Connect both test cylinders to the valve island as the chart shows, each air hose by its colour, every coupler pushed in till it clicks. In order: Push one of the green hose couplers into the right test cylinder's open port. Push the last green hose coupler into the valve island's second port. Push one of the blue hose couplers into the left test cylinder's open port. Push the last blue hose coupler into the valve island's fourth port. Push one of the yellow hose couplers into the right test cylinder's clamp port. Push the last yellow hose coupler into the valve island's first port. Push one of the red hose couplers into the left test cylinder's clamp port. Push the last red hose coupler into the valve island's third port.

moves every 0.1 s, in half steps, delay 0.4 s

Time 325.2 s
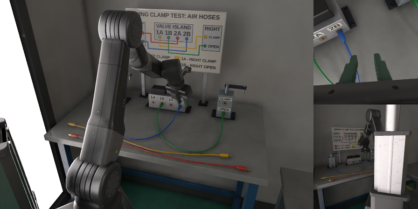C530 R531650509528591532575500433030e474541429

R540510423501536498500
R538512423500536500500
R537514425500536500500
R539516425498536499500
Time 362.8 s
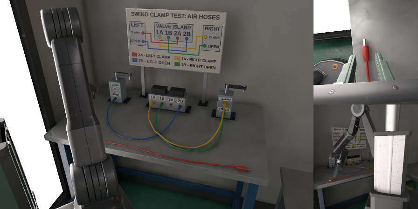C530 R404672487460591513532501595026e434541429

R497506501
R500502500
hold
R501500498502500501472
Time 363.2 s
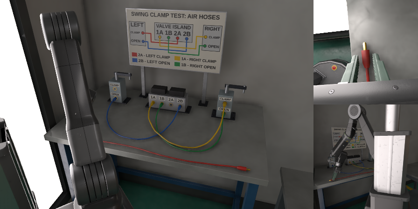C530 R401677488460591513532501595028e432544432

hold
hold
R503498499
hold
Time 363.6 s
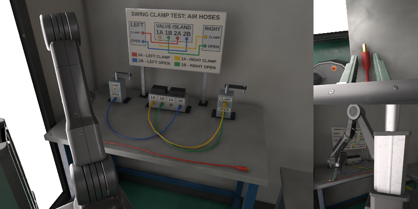C530 R401677488460591513532500595028e431544432

hold
hold
hold
R510480497500502500500
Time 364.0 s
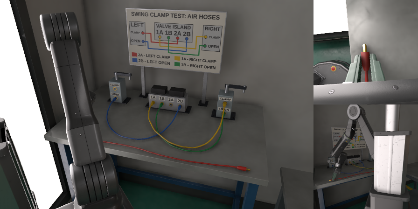C530 R401677488460591513532500595015e432544432

R517462496500506500500
R523454501500514500500
R525456512500522500500
R526456526500530500500
R527458535500534500500
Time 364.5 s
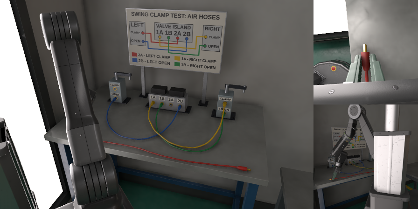C530 R403674488460591514534500594015e433541429

R528460542500536500500
R527462546500538500500
R525468549501538498500
R526470552501536498500
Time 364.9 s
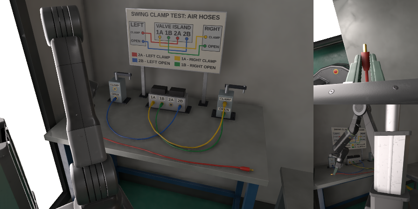C530 R408664493464591522552500585015e437538422

R528474553500536500500
R527478554502538501500
R527484556502538501500
R526486558500536500500
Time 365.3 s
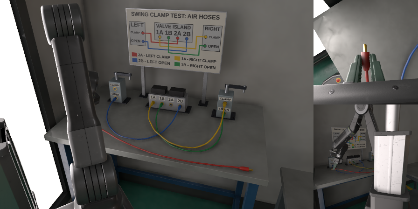C530 R414657504472591531574500567015e439537421

R526490558500536500500
R527494556501538498500
R526498558503538499500
R526502558502538501500
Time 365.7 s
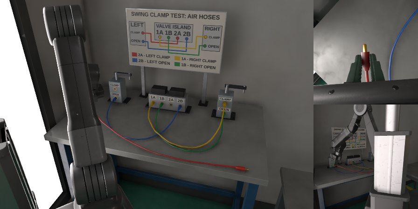C530 R420653516481591537590501544015e438539425

R526504558500538500500
R526504558500536500500
R523506559502536501500
R524506557502536501500
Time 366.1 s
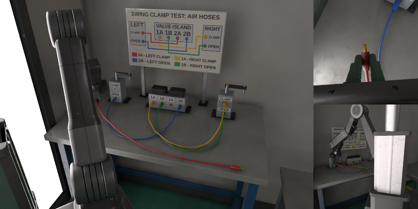C530 R425653529493591541599500517015e437543433

R523504555501534498500
R521504550501532498500
R519504549500524500500
R518502546502516501500
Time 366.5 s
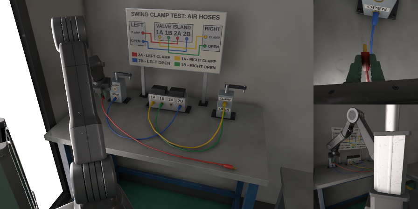C530 R430654543504591542599500489015e435549442

R515502538
R510502528
R505500513500500500500
hold
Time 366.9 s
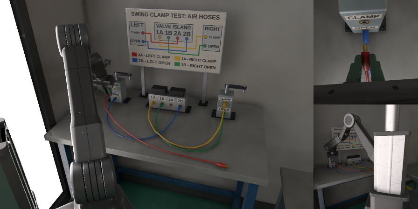C530 R435656554512591540596500471015e434556450

R501496498
hold
hold
hold
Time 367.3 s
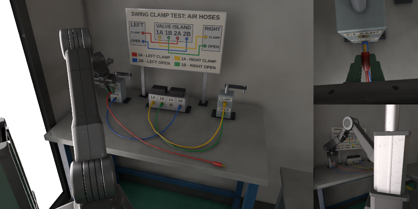C530 R436656558513591540595500470015e435559453

R500500504
R503500510
R505500513
R505498513
R505498513
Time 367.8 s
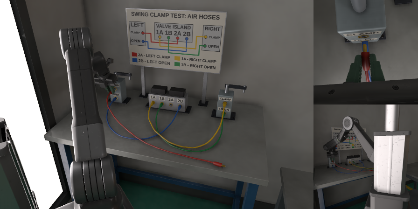C530 R436656558513591540596500470015e435559454

R505500513
R505498513
R505500515
R507500516
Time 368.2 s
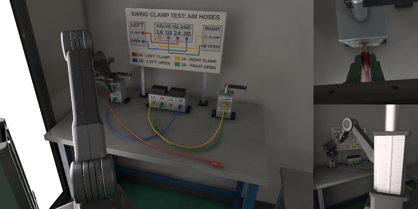C530 R437656562513591540595500470015e435561456

R507500516
R508500518
R507500520
hold
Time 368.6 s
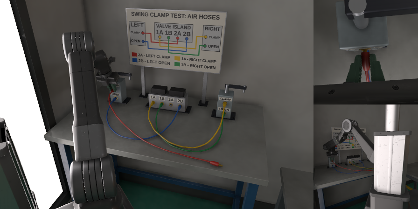C530 R437656564513591539595500470015e435563458

hold
R504500506
R502500501504500500516
hold
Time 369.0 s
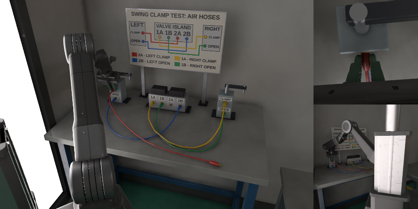C530 R438656565513591539596499470015e435565459

R503500499
hold
R501498498
hold
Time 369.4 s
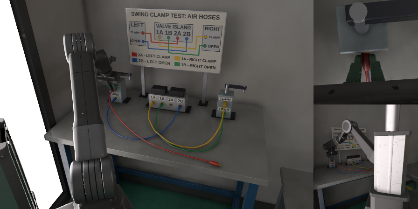C530 R438656565513591539596500470015e435564458

R500494496
R496482488
R495468474500502500500
R498456458500506500500
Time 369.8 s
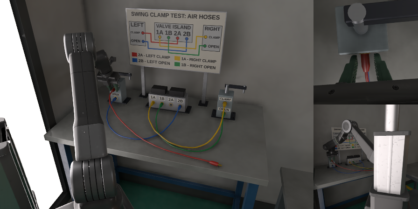C530 R438656565513591540595500470031e435564458

R507452445500512500500
R528460431500520500500
R550474421500528500500
R566490417500532500500
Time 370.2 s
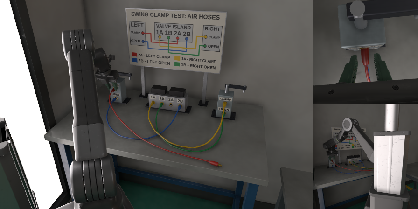C530 R437650560513591540595500468031e435558453

R575502418500534500504
R577506421498534499500
R579506422498534499500
R579506422500534500500
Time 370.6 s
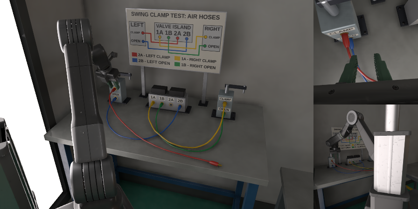C530 R447645544521590537587500451031e439548441

R579506422500534500500
R577504421498534499500
R577502421498534499500
R577502421500534500500
